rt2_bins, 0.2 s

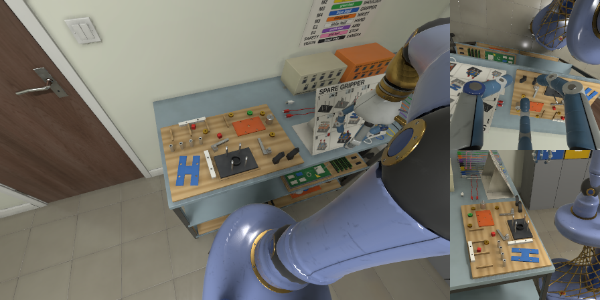R 346 -192 321, 0 0 -100, 0 100 0, 47, tips 0 -32 146, 27 16 146, -27 16 146. Base. Head 1 56. Camera 11 153 730, 56 1 -83, 2 -100 0

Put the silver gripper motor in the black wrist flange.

0 128 128 128 128 128 128 169 128 128 128 128 128 128 128 128 128 145 124 148 128 128
